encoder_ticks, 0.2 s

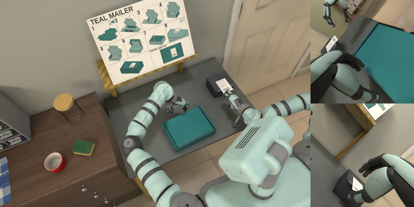R joints 68 73 -77 139 22 -95 129, 513 -194 894, 57 1 -82, 82 2 57, 46, tips 12 11 105, 18 69 106, 3 68 105. L joints 90 41 -67 76 127 -87 -18, 566 55 888, 1 21 -98, 7 98 21, 60, tips 13 -3 105, 18 -76 105, 3 -76 105. Torso joints 177. Base. Camera 21 262 1876, 54 -10 -84, -35 -93 -12
2822,2880,1169,3627,2304,972,3513,46,12,11,105,18,69,106,3,68,105,3070,2515,1289,2915,3492,1063,1846,60,13,-3,105,18,-76,105,3,-76,105,177,0,0,2048

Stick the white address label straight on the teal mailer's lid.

2780,2951,1140,3565,2106,1101,3559,45,12,11,105,18,68,106,3,68,106,3070,2516,1290,2914,3493,1063,1845,61,13,-3,105,18,-76,105,3,-76,105,178,0,0,2048
